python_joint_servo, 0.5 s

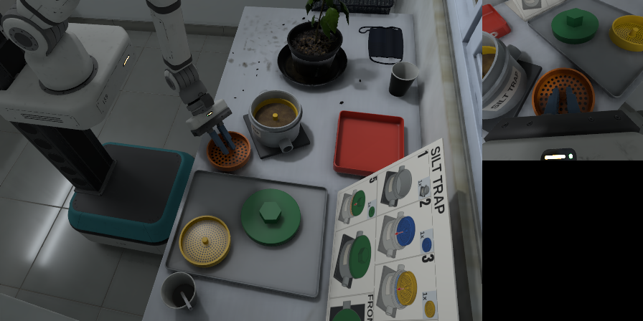R joints 0 48 135 -144 46 2, 525 -95 26, 55 -43 -72, -60 -80 1, 13. Torso joints 487. Base. Camera 746 -618 819, -19 51 -84, 97 21 -9
arm.servo_j([0.002, 0.833, 2.355, -2.514, 0.807, 0.028])
arm.gripper.move(0.013)
torso.move(0.487)
base.move(0.000, 0.000, 0.000)

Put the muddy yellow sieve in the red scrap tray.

arm.servo_j([0.002, 0.831, 2.355, -2.512, 0.806, 0.026])
arm.gripper.move(0.034)
